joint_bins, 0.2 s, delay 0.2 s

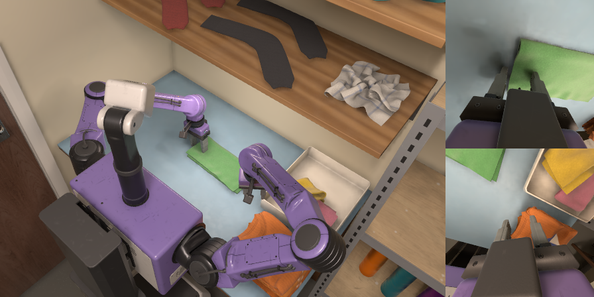R joints 156 46 42 134 -39 -79 53, 374 -166 162, 14 -1 -99, 57 -82 9, 42. L joints 88 52 84 104 -61 -93 79, 496 188 17, 0 -12 -99, 0 -99 12, 50. Torso joints 641. Base. Camera -241 -493 1189, 51 39 -76, 64 -77 4

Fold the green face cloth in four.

128 128 128 128 128 128 128 115 128 128 128 127 128 128 127 137 128 128 128 128
